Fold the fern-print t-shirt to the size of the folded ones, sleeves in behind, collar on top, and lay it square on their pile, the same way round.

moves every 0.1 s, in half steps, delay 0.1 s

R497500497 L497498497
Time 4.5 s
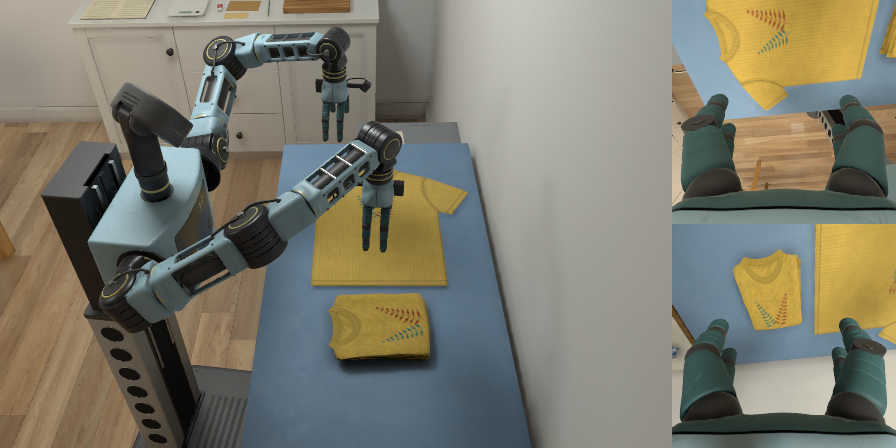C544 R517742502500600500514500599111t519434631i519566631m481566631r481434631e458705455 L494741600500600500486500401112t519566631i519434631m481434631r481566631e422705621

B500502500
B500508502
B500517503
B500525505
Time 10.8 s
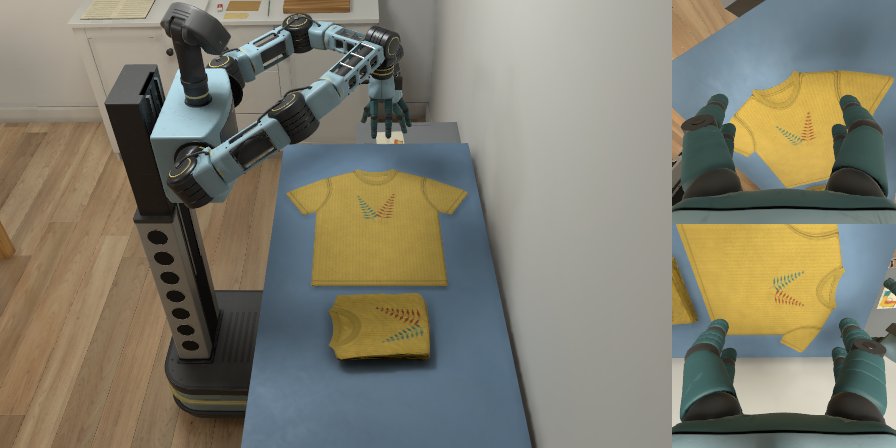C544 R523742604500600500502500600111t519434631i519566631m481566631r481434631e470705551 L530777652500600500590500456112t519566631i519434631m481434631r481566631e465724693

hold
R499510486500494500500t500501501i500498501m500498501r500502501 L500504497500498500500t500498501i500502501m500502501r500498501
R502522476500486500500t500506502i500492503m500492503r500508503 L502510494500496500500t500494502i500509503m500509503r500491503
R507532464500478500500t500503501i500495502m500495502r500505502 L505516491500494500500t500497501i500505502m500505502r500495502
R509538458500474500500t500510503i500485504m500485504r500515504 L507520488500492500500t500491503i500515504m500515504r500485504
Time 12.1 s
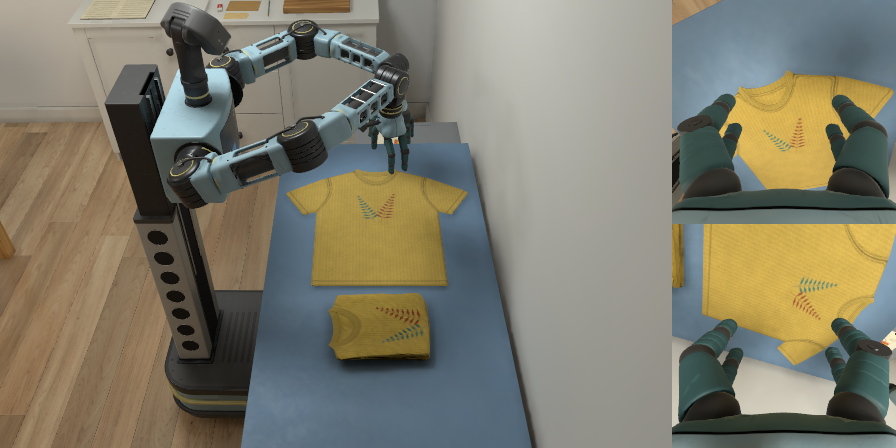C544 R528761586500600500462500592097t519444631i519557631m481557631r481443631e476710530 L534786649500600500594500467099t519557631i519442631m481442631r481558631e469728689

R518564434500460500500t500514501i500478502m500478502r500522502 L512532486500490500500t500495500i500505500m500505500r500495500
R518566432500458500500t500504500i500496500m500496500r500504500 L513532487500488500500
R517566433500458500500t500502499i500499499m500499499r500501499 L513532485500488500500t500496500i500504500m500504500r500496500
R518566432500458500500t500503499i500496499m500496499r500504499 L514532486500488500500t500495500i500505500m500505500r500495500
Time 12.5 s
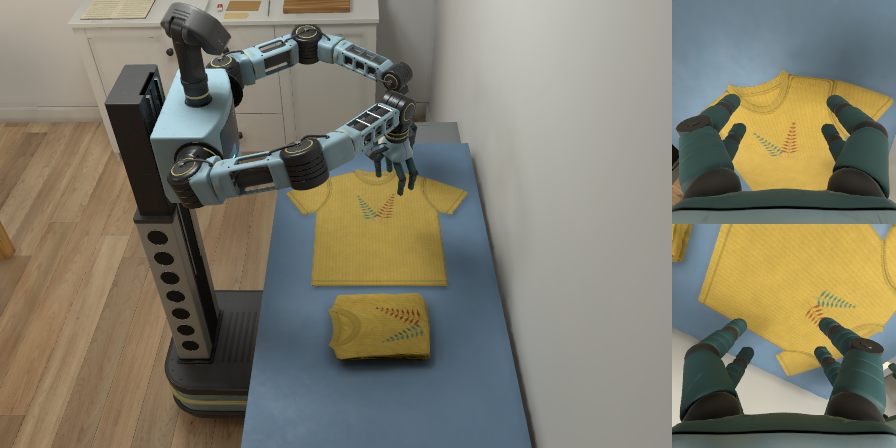C544 R532772575500600500440500580073t519454632i519543633m481543633r481457633e477716521 L537792647499600500596500473088t519552631i519447631m481447631r481553631e471730686

R517566433500458500500t500514499i500479498m500479498r500521498 L513532485501488498500t500495500i500505500m500505500r500495500
R517566433500458500500t500504500i500497499m500497499r500503499 L513532487501488498500t500495500i500505500m500505500r500495500
R518564434501458498500t500503500i500498499m500498499r500502499 L512532486500488497500t500495500i500505500m500505500r500495500
R518564434501458498500i500504500m500504500r500496500 L513532487498488499500t500495500i500505500m500505500r500495500
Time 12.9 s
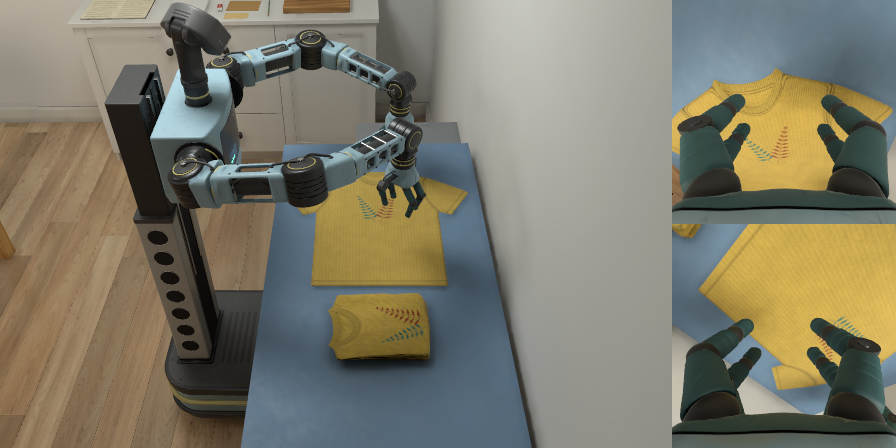C544 R535782565500600500424500565058t519461631i519535632m481535632r481465632e477722514 L539797645499600500598501480079t519547631i519452631m481452631r481548631e473733682

R517562436498458499500 L512532486498490499500t500495500i500505500m500505500r500495500
R516560438498460499500i500499500m500499500r500501500 L513530487500490500500t500495500i500505500m500505500r500495500
R515558442498462499500t500504499i500493499m500493499r500507499 L510528488500490500500t500495500i500505500m500505500r500495500
R515558445500464500500t500505500i500496500m500496500r500504500 L510526488501490498500t500495500i500505500m500505500r500495500
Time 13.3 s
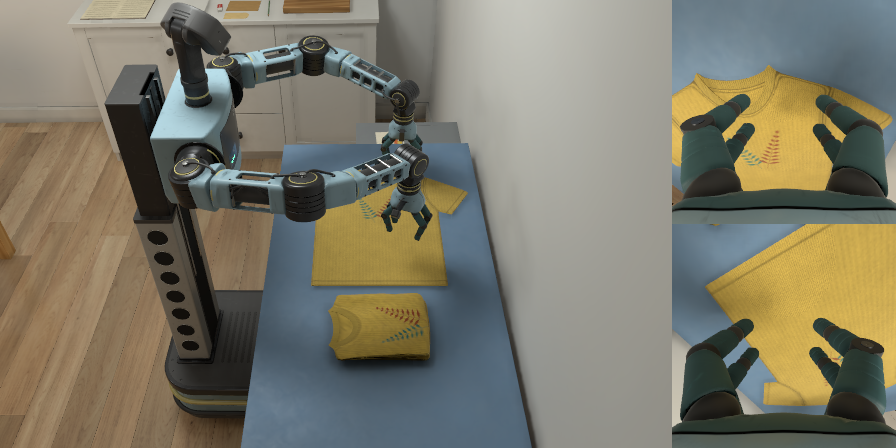C544 R539795552500600500409500541061t519461631i519538631m481538631r481462631e476728509 L542804642499600500599500487066t519540631i519458631m481458631r481542631e475736678

R514554446500466500500t500506499i500491499m500491499r500509499 L509526489501490498500t500496500i500505500m500505500r500495500
R513550451501468498500t500513499i500482497m500482497r500518497 L508526491500490500500t500496500i500505500m500505500r500495500
R511546452500470497500t500503500i500496500m500496500r500504500 L508522491500492500500t500497500i500505500m500505500r500495500
R510542456500472497500i500502501m500502501r500498501 L508520491500492500500t500495499i500507499m500507499r500493499
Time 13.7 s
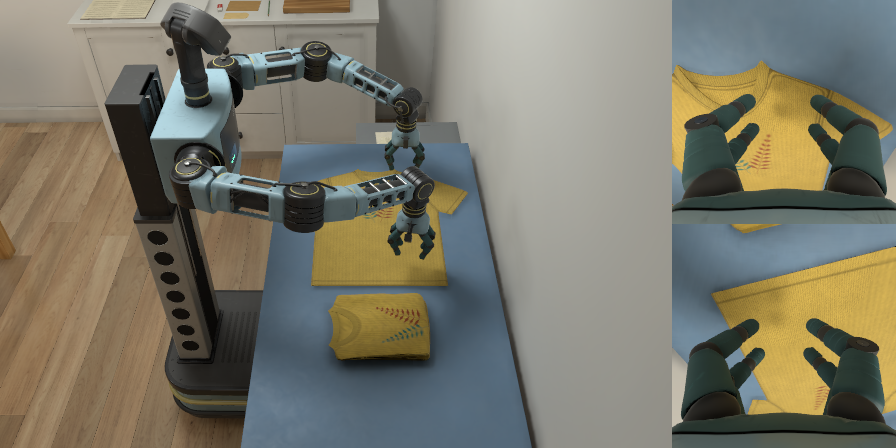C544 R542805543499600500402499520042t519469630i519528630m481528630r481472630e476733507 L544809640499600500600501493055t519534631i519463631m481463631r481537631e477738674

R509538461498476499500i500508502m500508502r500492502 L506518492500494500500t500487497i500520496m500520496r500480496
R509532468500478500500i500505501m500505501r500495501 L505516494498494499500t500497500i500505500m500505500r500495500
R504520480 Lt500503501i500497501m500497501r500503501
L500504497
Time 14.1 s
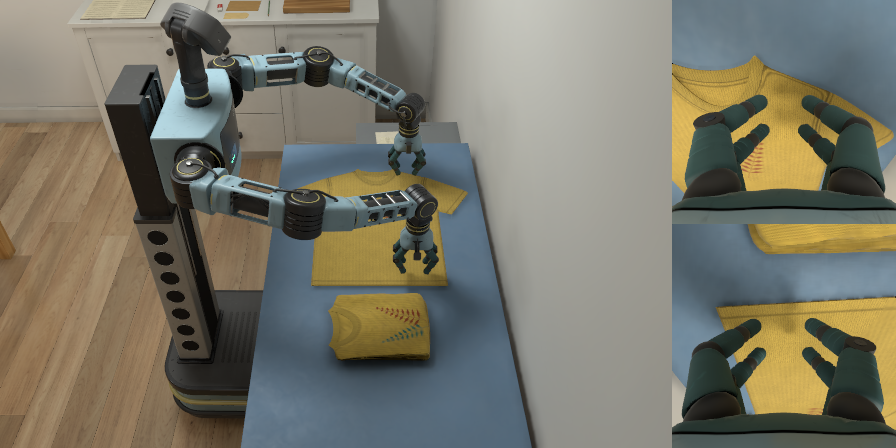C544 R544812536500600500400500505045t519469631i519530631m481530631r481470631e475737506 L546812639499600500600501497033t519525630i519476630m481476630r481524630e478740671

hold
Li500498500m500498500r500502500
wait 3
L496498502
R494496500 L497498503
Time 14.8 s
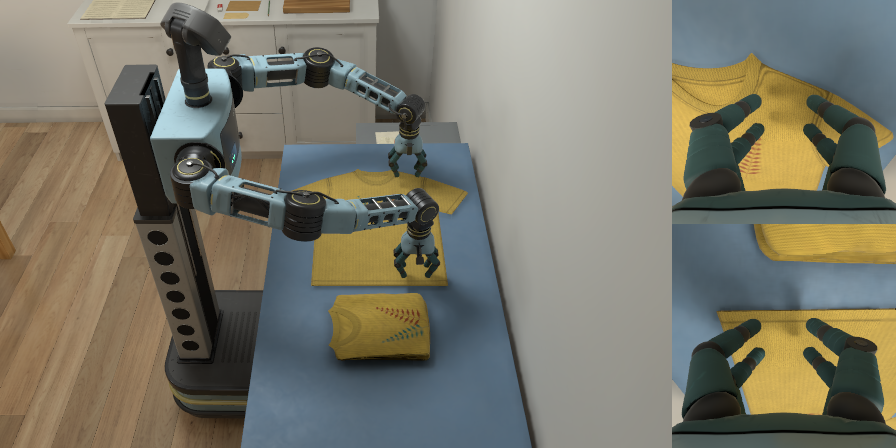C544 R544813534500600500400500502046t519469631i519531631m481531631r481469631e475738506 L546813638500600499600500498046t519531631i519469631m481469631r481531631e478741671

hold
hold
hold
hold
R499508502 L497508500
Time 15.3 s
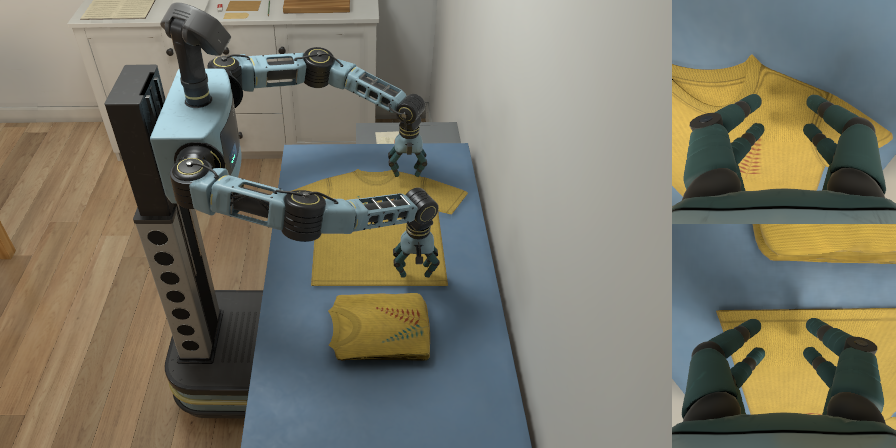C544 R544813535500600500400500502046t519469631i519531631m481531631r481469631e475738506 L546813639500600499600500498046t519531631i519469631m481469631r481531631e478741671

R497516503 L497516500
R499522504 L497522500
R499522504 L497522500
R499522504 L496522499
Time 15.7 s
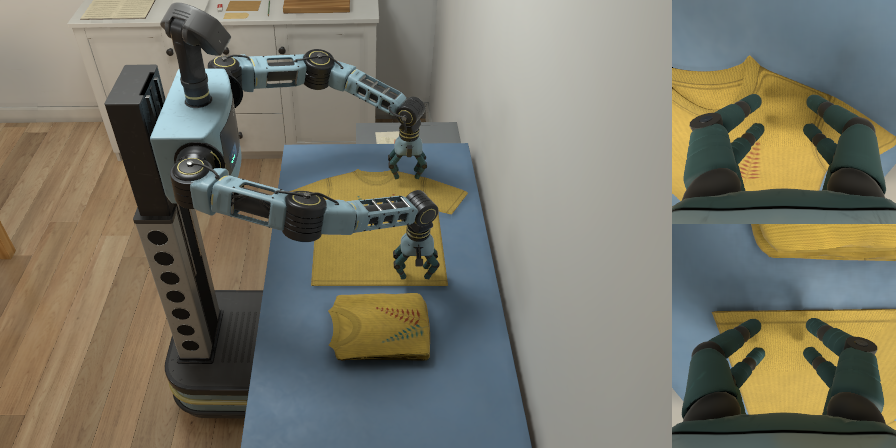C544 R544816535500600500400500502046t519469631i519531631m481531631r481469631e475739507 L546816639500600499600500498046t519531631i519469631m481469631r481531631e478742670

R496520505 L496520499
R497514503 L497514500
hold
hold
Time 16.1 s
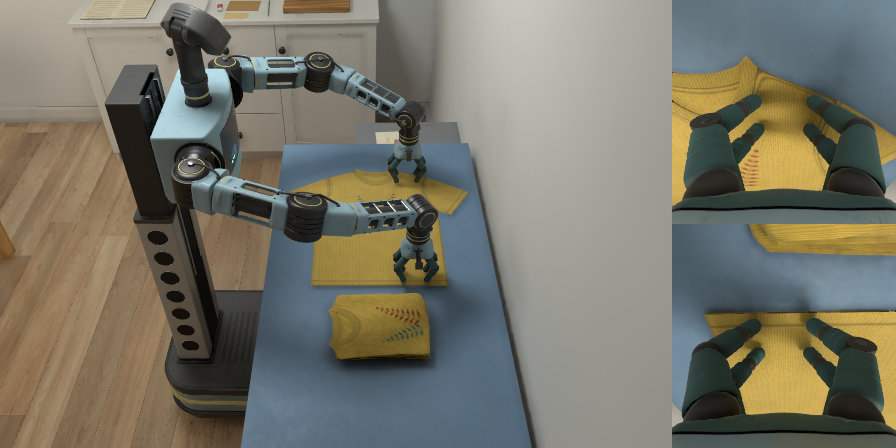C544 R544819536500600500400500502046t519469631i519531631m481531631r481469631e476741508 L546819639499600499600500498046t519531631i519469631m481469631r481531631e478744669

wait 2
R497500500 L497500500
R497502500 L497502500
R497504500 L496504499
R496504499 L496506499
R496504499 L497506500
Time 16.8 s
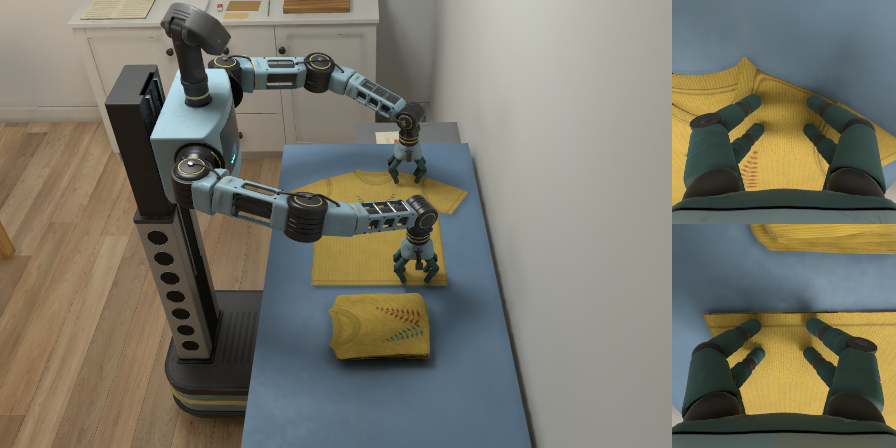C544 R544820536500600500400500502046t519469631i519531631m481531631r481469631e476742509 L546820639500600499600500498046t519531631i519469631m481469631r481531631e478744669

R496504499 L497506500
R497506500 L497506500
hold
L497504500
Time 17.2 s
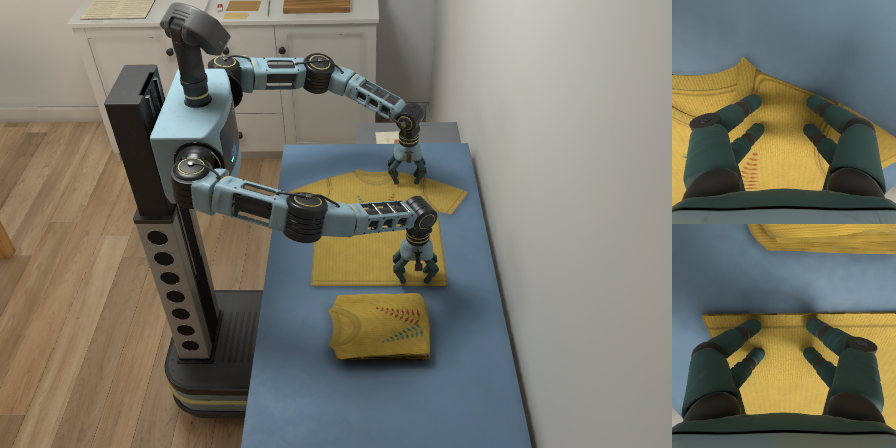C544 R544820536500600500400500502046t519469631i519531631m481531631r481469631e476742509 L546820639500600499600500498046t519531631i519469631m481469631r481531631e478744669

Rt500500501
Ri500501500
L497506500
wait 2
Rt500503499i500496499m500496499r500505499 Lt500497500i500505500m500505500r500495500
Rt500507498i500489498m500489498r500511498 L497504500t500491499i500513498m500513498r500487498
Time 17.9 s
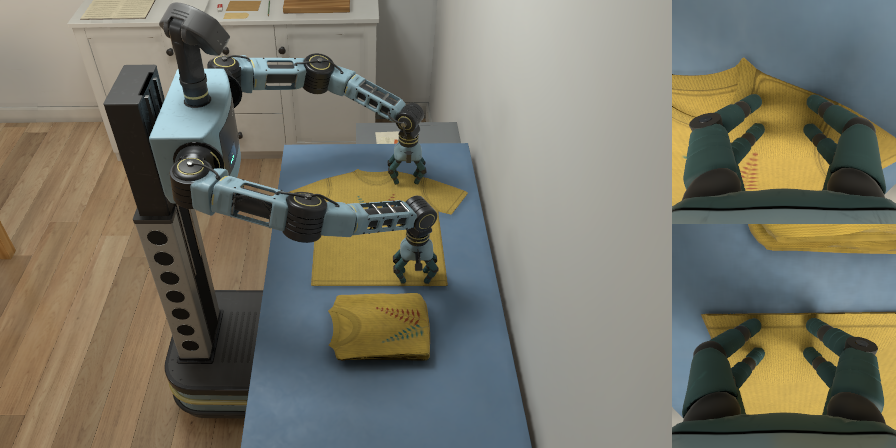C544 R544820536500600500400500502045t519469631i519531631m481531631r481469631e476742509 L546820639500600499600500498046t519531631i519469631m481469631r481531631e478745669

Rt500511497i500483496m500483496r500517496 Lt500486497i500521495m500521495r500479495
Rt500510498i500486497 Lt500487497m500518495r500482495
Rm500491498r500509498 Li500510498m500510498r500490498
Rt500503501i500498501m500497501r500503501 L497502500t500497501i500502501m500502501r500498501
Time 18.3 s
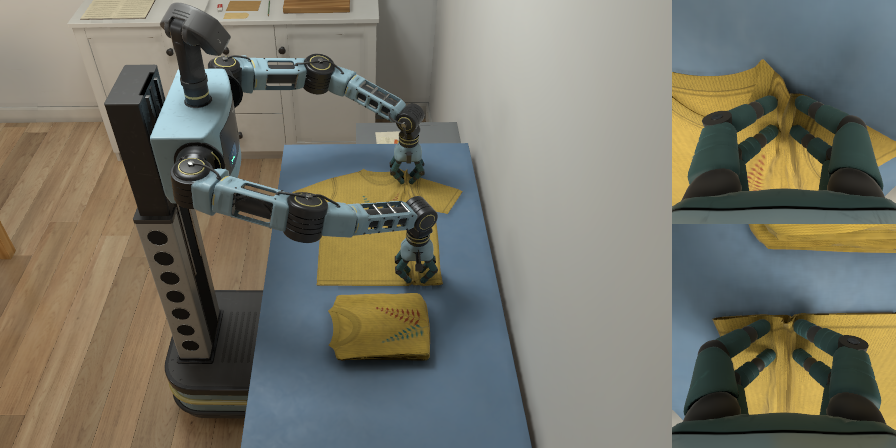C544 R544821536500600500400500502020t519480629i519516628m481516628r481484628e476742509 L546821639500600499600500498014t519517628i519487627m481487627r481513627e478745669

R497502497i500501502m500501502r500499502 L497502500i500498502m500498502r500502502
Rt500500502i500502502m500502502r500498502 Lt500501502i500497502m500497502r500503502
L497504500i500497502
R497506500i500502501r500498501 L497506500m500497502
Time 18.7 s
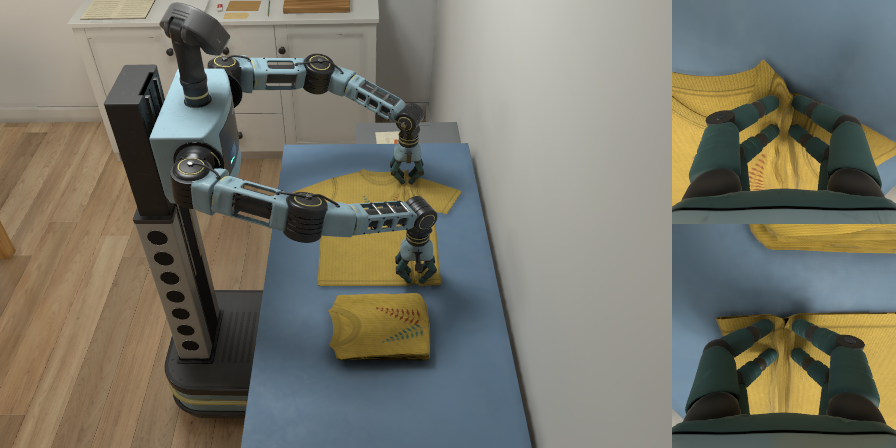C544 R544821536500600500400500502018t519481630i519516629m481516630r481484630e476742509 L546821639500600499600500498013t519516630i519487629m481487629r481514629e478745669

Ri500502501m500502501r500498501 Lt500502501i500497501r500503501
Rt500497501i500505501m500505501r500495501 L497506500t500505502i500494502m500494502r500506502
R498506499t500494501i500507501m500508501r500493501 Lt500508502i500490502m500490502r500509502
Rt500494501i500508501m500508501r500492501 Lt500509501i500489501m500489501r500509501
R498506499t500494501i500507501m500507501r500493501 L499506502t500509501i500490501m500490501r500509501
Rt500494501i500506501m500506501r500494501 L499506502502500501500t500507501i500491502m500491501r500508501
